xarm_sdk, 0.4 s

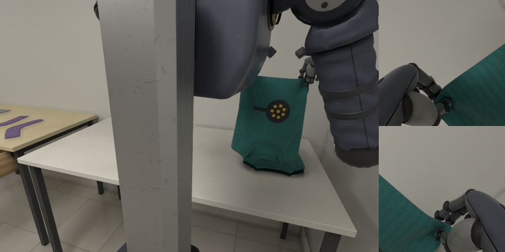R 561 -220 426, 44 16 -88, 83 30 47, 2, tips 14 43 122, 27 58 126, 4 61 127, -13 52 122, -28 53 110. L 502 -16 426, 47 3 -88, -88 -5 -47, 0, tips 20 -46 121, 15 -62 126, 3 -58 125, -13 -52 122, -27 -55 109. Base. Camera -382 -219 539, 83 44 -34, 48 -88 1
right.set_servo_cartesian([560.7, -220.2, 425.7, 151.8, -0.1, 110.1])
right.set_gripper_position(16)
right.move_thumb(13.8, 42.7, 122.1)
right.move_index(26.7, 58.1, 126.2)
right.move_middle(3.6, 61.0, 127.1)
right.move_ring(-13.1, 51.9, 121.7)
right.move_little(-27.6, 52.5, 109.5)
left.set_servo_cartesian([501.9, -16.2, 425.9, -152.1, 0.1, -86.7])
left.set_gripper_position(0)
left.move_thumb(20.2, -46.0, 120.9)
left.move_index(15.3, -62.3, 125.8)
left.move_middle(3.4, -57.9, 125.2)
left.move_ring(-12.7, -52.5, 122.0)
left.move_little(-27.2, -54.7, 109.2)
base.move(0.0, 0.0, 0.0)

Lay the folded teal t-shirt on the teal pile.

right.set_servo_cartesian([561.1, -218.5, 425.8, 151.8, -0.1, 110.0])
right.set_gripper_position(0)
right.move_thumb(20.4, 72.8, 106.0)
right.move_index(19.8, 37.5, 116.4)
right.move_middle(4.2, 45.9, 119.5)
right.move_ring(-12.8, 50.6, 121.2)
right.move_little(-27.5, 52.5, 109.5)
left.set_servo_cartesian([501.7, -14.2, 425.8, -152.0, 0.0, -86.7])
left.move_thumb(19.5, -71.0, 106.5)
left.move_index(19.6, -38.6, 116.5)
left.move_middle(4.3, -47.4, 120.0)
left.move_ring(-12.7, -52.4, 122.0)
left.move_little(-27.5, -55.2, 109.2)
base.move(0.0, 0.0, -3.8)
